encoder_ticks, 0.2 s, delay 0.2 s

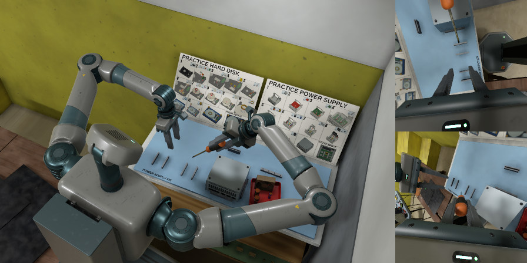R joints 97 54 -86 116 123 -69 37, 495 -133 248, -14 59 -79, 33 -73 -60, 29. L joints 96 30 -87 124 96 -84 8, 473 50 177, 1 -15 -99, -100 -8 0, 48. Torso joints 659. Base. Camera -365 -507 1496, 55 29 -78, 51 -86 4
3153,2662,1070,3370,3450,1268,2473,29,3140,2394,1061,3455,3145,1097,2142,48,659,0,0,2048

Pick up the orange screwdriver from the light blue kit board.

3181,2627,1090,3297,3451,1080,2175,0,3154,2366,1017,3445,3148,1039,2154,48,659,0,0,2048
